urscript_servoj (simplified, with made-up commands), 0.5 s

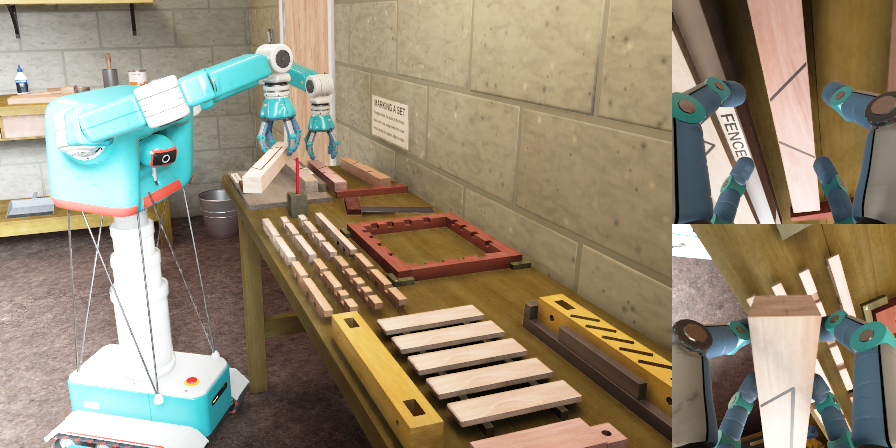R joints 104 46 -68 78 -79 103 -85, 533 -155 198, 4 -1 -100, 77 -63 4, 51, tips 0 -32 122, 32 0 122, 0 33 123, -32 0 123. L joints 102 73 -93 96 -74 81 109, 502 329 86, 1 1 -100, 39 92 1, 74, tips 0 44 123, 44 0 123, 0 -44 123, -43 0 123. Torso joints 312. Base. Camera 1034 -1607 508, -23 92 -31, 97 24 -2
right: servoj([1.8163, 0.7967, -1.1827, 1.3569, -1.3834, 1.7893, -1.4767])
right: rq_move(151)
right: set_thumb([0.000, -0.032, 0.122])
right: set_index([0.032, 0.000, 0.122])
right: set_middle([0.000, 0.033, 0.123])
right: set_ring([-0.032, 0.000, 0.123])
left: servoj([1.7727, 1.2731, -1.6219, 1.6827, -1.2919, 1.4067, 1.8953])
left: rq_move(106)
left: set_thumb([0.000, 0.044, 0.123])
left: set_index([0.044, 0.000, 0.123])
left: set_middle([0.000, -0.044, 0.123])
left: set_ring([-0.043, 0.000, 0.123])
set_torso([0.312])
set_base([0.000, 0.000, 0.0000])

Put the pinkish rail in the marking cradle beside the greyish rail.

right: servoj([1.8212, 0.7930, -1.1863, 1.3552, -1.3866, 1.7960, -1.4755])
right: rq_move(181)
right: set_thumb([0.000, -0.006, 0.111])
right: set_index([-0.007, -0.002, 0.101])
right: set_middle([0.001, -0.008, 0.097])
right: set_ring([0.008, -0.002, 0.096])
left: servoj([1.7704, 1.2698, -1.6254, 1.6575, -1.2801, 1.4057, 2.0235])
left: rq_move(105)
left: set_ring([-0.044, 0.000, 0.123])
